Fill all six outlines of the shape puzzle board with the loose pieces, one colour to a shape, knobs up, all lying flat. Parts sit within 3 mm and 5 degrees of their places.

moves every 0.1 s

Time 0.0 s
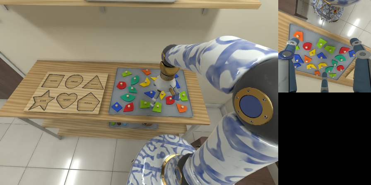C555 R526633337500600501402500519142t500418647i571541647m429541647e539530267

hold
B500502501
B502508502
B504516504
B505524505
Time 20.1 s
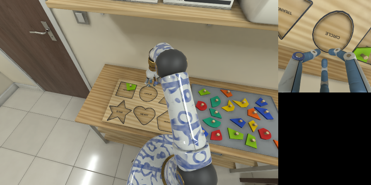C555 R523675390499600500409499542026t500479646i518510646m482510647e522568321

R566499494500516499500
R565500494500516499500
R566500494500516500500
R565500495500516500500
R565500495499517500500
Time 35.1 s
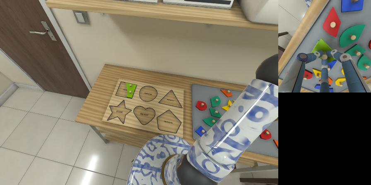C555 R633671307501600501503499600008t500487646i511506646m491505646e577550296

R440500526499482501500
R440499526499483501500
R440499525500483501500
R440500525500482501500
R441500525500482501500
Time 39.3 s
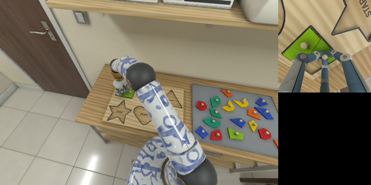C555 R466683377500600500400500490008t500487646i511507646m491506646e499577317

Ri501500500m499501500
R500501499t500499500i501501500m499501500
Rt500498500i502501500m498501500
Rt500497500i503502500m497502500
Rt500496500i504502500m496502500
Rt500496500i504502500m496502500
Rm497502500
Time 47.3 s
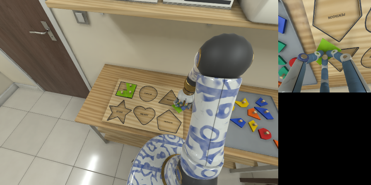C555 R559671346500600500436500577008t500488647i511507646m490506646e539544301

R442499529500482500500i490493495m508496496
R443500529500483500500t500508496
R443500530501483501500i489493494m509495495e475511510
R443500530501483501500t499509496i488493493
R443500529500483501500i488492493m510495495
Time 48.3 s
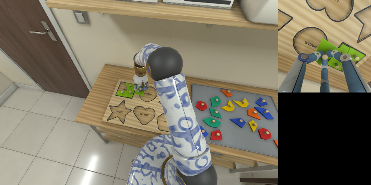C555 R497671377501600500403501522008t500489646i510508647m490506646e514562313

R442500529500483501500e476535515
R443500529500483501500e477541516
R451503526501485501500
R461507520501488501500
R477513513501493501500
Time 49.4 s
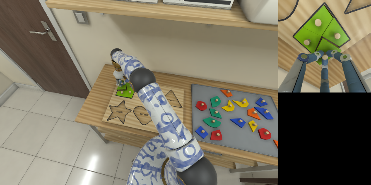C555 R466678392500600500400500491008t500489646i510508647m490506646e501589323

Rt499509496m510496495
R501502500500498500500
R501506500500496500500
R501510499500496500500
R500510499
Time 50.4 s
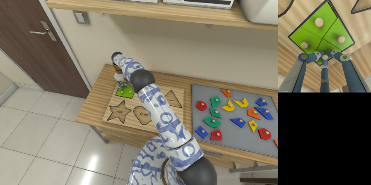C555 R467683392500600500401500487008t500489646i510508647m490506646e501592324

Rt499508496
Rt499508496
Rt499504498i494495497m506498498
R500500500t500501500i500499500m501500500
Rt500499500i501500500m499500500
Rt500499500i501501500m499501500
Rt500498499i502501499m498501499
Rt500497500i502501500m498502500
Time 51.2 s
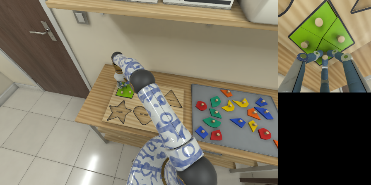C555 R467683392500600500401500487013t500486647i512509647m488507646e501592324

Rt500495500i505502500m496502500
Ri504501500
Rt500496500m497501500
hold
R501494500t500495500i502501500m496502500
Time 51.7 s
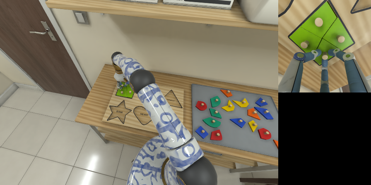C555 R467683392500600500401500487022t500481647i516510647m485509646e501592324

R502483499t500497500
R510477497500503500500
R523481493500509500500i501500500
R538488490500515500500
R551494486500519500500
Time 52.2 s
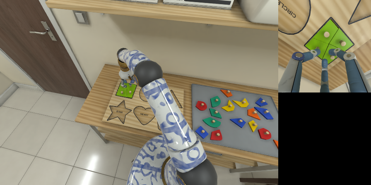C555 R478675389499600501400499502027t500478647i518511647m481511647e505579321

R559498483499522499500
R562499482499524499500
R561500482499524500500e520474490
R561500482500523500500
R561499483500523499500
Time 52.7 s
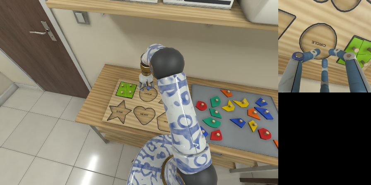C555 R511675380499600501410499544027t500478647i518511647m481511647e517563316

R562499482499523499500
R561500482499523500500
R561500483499523500500
R561499483499524499500
R561500482499524499500
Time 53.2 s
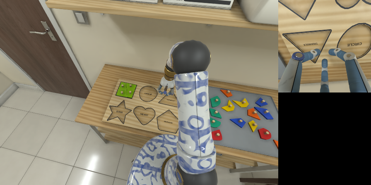C555 R541675372500600500434500575027t500478647i518511647m481511647e531556313

R560500483500523500500e520496498
R561500483500523500500
R560499483500523499500
R560499482499523499500
R561500483499523500500
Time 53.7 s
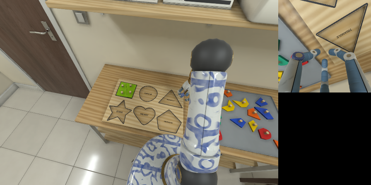C555 R577674362500600500476500597027t500478647i518511647m481511647e543554313

R561500483500523500500
R558500484500522499500
R552500485500520499500
R539504489500515499500
R523511493500509500500
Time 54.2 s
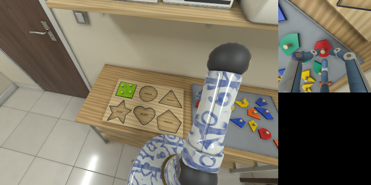C555 R602675355500600500509500600027t500478647i518511647m481511647e557558314

R510512497500504500500
R503507499
hold
hold
hold
R500500500
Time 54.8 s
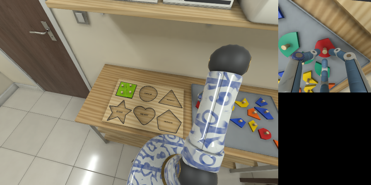C555 R605678354500600500512500599027t500478647i518511647m481511647e559560315

R500504500
R500510501e499507506
R500514501t500502499i498499499m502499499
R500515500t500505498i494496497m506496497
R501511500t500505500i496498500m504498500
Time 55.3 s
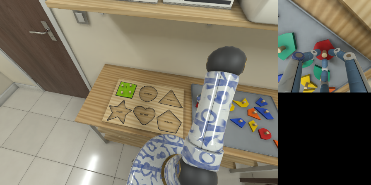C555 R605684354500600500512500599023t500480646i516510646m483510646e560563318

Rt500503501
R500501500t500502501i499499501m501499501
Rt500504501i497498501m503498501
Rt500505500
Rt500505500i496498500m504498500
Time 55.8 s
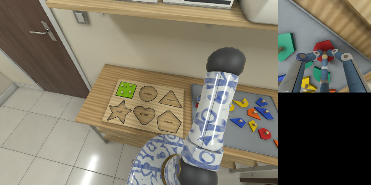C555 R605685354500600500512500599013t500486647i513507647m487507647e560564318

Rt500501500i499499500m505497500
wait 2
Rt500506497i494497497m504498497
Rt500509496i490495495m507496495
Rt500511495i487493493m510494493
R500494500
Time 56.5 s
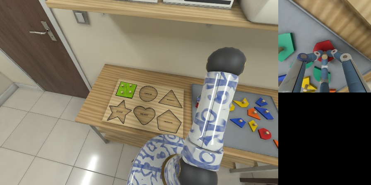C555 R605685354500600500512500599008t500487647i511507647m491505646e560564318

R500482500
R495471499500498500500i489492494
R488467499500493500500
R474474497500484500500
R459487496500474500500
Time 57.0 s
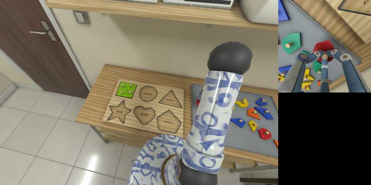C555 R599672354500600500501500600008t500488647i511507647m491505646e555555312

R446496494500467500500
R439500493499462500500
R437500493499460500500
R436500493500460501500e477488486
R436500493500460501500e478490487
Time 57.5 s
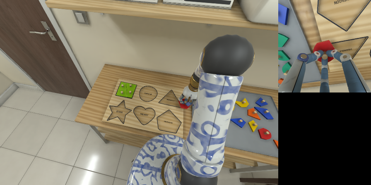C555 R567671350500600501437500578008t500488647i511507647m491505646e543546303

R437500492499460500500
R437500493499461500500
R436499493500461501500
R436500493500460501500
R436500493500460501500
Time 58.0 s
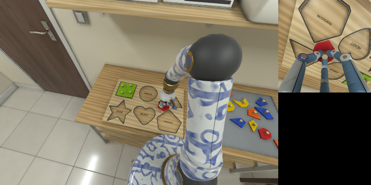C555 R533671346501600501401501514008t500488647i511507647m491505646e533543298

R437500493499460501500
R438499494499461501500
R444501495500465501500e479504501
R455504495500472501500e481506503
R469510496500481500500i490491493e487508507
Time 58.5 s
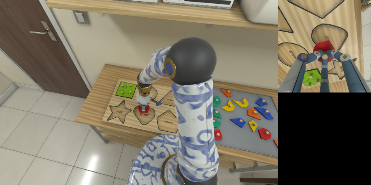C555 R504672343500600500411500454008t500488647i511507647m491505646e522545298

R485516498500490500500e492510511
R494515500e495508510
Re498504505
hold
hold
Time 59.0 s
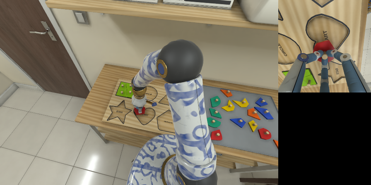C555 R498677342501600500418500443008t500488647i511507646m491505646e520548301

R501500500
hold
hold
R501500500
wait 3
R499504499500496500500
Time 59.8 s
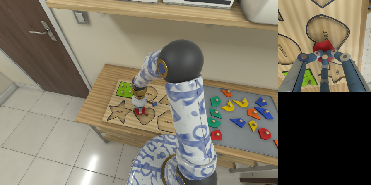C555 R498678342500600500418500442008t500488647i511507646m491505646e520548301

R499508498500493500500
R500510499500494500500
R500510500
R499507501
R499504501500501500500
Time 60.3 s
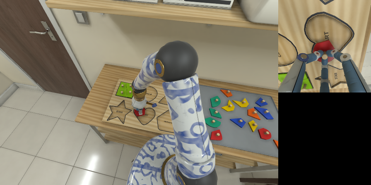C555 R498682342500600500422500437008t500488647i511507646m491505646e519550304

R499502501
R500502500
R500501500
hold
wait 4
R499500500
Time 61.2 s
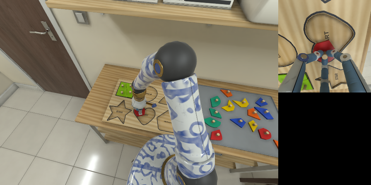C555 R498683342500600500422500437008t500488647i511506646m491505646e518551305

hold
hold
hold
Rt500505498i495495497m505497498
Rt500501500i499500500m501500500
Rt500499500i501500500m499500500
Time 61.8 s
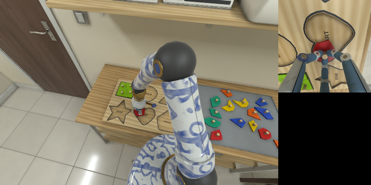C555 R497683342500600500422500437011t500486647i513507647m490506647e518551305

Rt500498500i501501500m499501500
Rt500498499i502501499m498501499
Rt500497499i502501499m498501499
Rt500495500i504502500m495502500
Rt500497500i502501500
hold
Rm498501500
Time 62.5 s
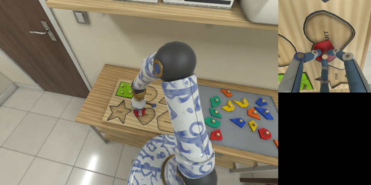C555 R497683342500600500422500437020t500482647i516509646m485508646e518551305

R501493499t500497500i503502500m497502500
R503481499500501500500
R512477497500505501500
R526482495500511500500
R541490492500517500500m499501500
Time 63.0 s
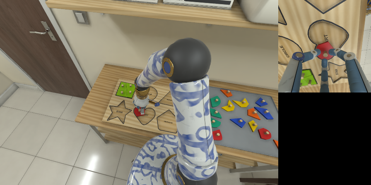C555 R501676341500600500419500442026t500479646i518511646m482510646e523546300

R554495489500522500500
R562498486500525500500
R564500485499526500500e523492491
R565500484499527500500
R564500483500527499500
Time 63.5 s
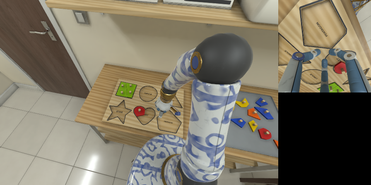C555 R535674334499600500401499486027t500479646i519511646m481511646e537540294

R564500483500526499500
R563500482499526499500
R563500481499527499500
R563500480500527499500
R562500478500527499500
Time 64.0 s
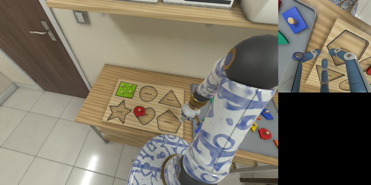C555 R569674324499600501406499535027t500479646i519511646m481511646e552539291

R562500475499527499500
R560500473499526500500
R559500471500526500500e525505496
R555500471500525499500e522505497
R550500474499522499500
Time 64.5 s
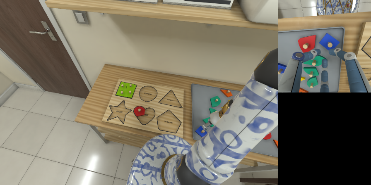C555 R601674310499600501433499575027t500479646i519511646m481511646e567541288

R539504480499517499500
R524512487500511499500
R510513494500505499500
hold
R500501500
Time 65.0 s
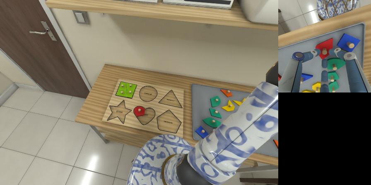C555 R613678303499600500448500585027t500479646i519511646m481511646e575545289

hold
hold
R501506502
R501513503t500502500i498499500m502499500
R501516502t500503499i497498499m503498499
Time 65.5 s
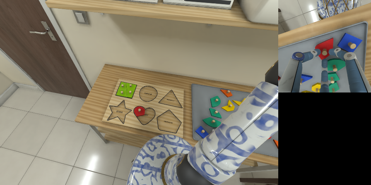C555 R613681304500600500448500585026t500479646i518511646m482511646e577547290

R499514500t500502500i499499500m501499500
R499508499t500504500i496498500m503498500
Rm503498501
R500500500t500504500i496498500m504498500
Rt500504500i496498500m504498500
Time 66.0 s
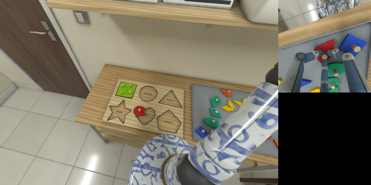C555 R613685304500600500448500585016t500484646i514508646m486508647e579549291

Rt500504500i496498500m504498500
Rt500499500i496497500m504498500
Ri500499500m504498500
Ri501500500m504497500
Rt500504499i496498498m503498498
Rt500507498i491495496m507496496
Rt500509496i489494494m508495494
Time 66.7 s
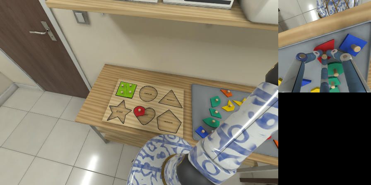C555 R613685304500600500448500585010t500486646i512507647m491505647e579549291

R500498500t500506498i492495496m507496496
R500488500
R499478501500501500500
R493471504500502500500t500506497
R485470508500504500500
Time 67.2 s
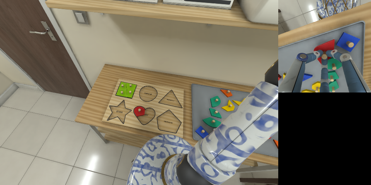C555 R612677305500600500449500586008t500486647i511507647m491505646e573544289

R476479512500506500500t500507496i491494495m508496495
R468491516499508500500i490494495m509495495
R458498521499510500500t500508496i490494494
R450500524500512500500i489493493m509495494
R445499525500514501500
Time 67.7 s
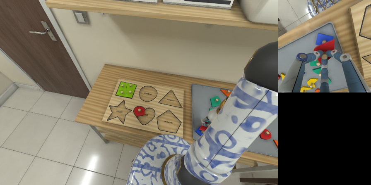C555 R593671314501600500464500593008t500487646i510507646m491505646e558539289

R445500524500514501500i490493494e466498507
R443500523500514500500e464498506
R442500521500514500500e466499503
R442499519500514501500e468499500
R442499517501514501500e468500499
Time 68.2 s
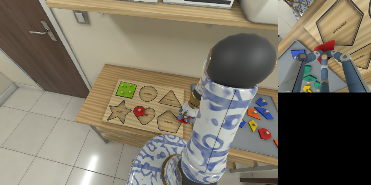C555 R562671326501600500489501599008t500487646i510507646m491505645e539538291

R441499513501514501500e467501497
R440500510500514501500e468502495
R439500505500514500500
R439500501500514500500
R439499498500514501500
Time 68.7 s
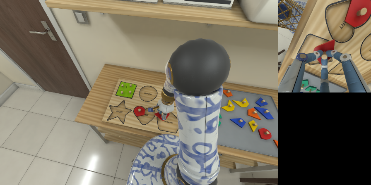C555 R530671330501600500515500599008t500487646i510507646m491505645e521539288

R441500497500513501500t500509496m509496496
R450503497501511501500
R460507497501509501500
R476512499500506501500
R490516500
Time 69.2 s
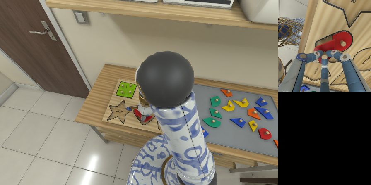C555 R506674328500600500533500594008t500487646i510507646m491505646e508543285

R498511501
hold
hold
R501504499500498500500
R502510500500495500500
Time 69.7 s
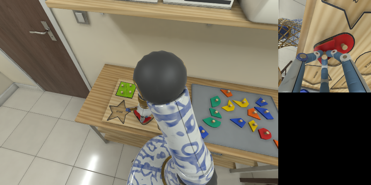C555 R505678328500600500532500595008t500487646i510507646m491505646e507545288

R502511500
R501510500
R500507499
R500505499500501500500
hold
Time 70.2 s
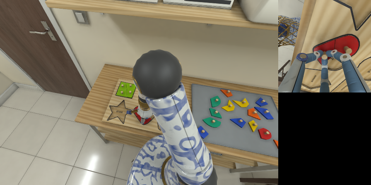C555 R506683328500600500529500596008t500487646i510507646m491505646e507547292

hold
hold
Rt500504498i494496497m505498497
R500501500t500499500i499500500m501500500
Ri501500500m499500500
Rt500498500i502501500m499501500
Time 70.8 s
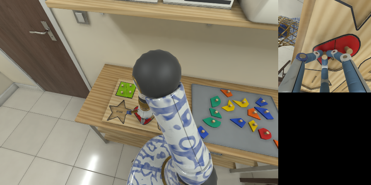C555 R506683328500600500530500595010t500486646i511507647m490506647e507547292

Rt500498500i502501500m498501500
Rt500497500i503501500m498501500
Rt500498500i504502500m497502500
hold
Ri502501500
hold
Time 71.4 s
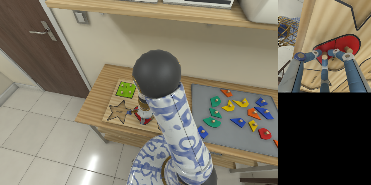C555 R506683328500600500530500595018t500483646i515510646m487508646e507547292

R501493500t500497500i503501500m496502500
R502482500t500496500m495502500
R509478500
R520481501
R532488503e516491497
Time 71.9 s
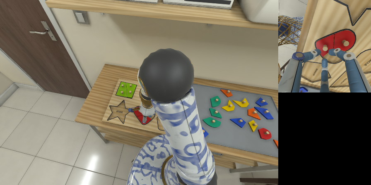C555 R508676328500600500530500596025t500479646i518511646m482510646e511542287

R542495503e518495505
R551499502
R559500500
R563500499
R563500498
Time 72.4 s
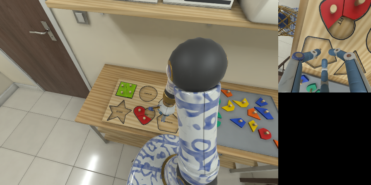C555 R538674329500600500530500595026t500479646i518511646m482510646e525540292

R563500497
R564500495
R564500494500500500500
R563500493e531505509
R563500492
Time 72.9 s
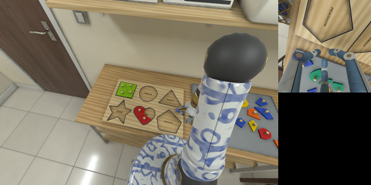C555 R572674327499600500530500595026t500479646i518511646m482510646e544541297

R563500492
R563500491
R563500490
R563500490
R563500489
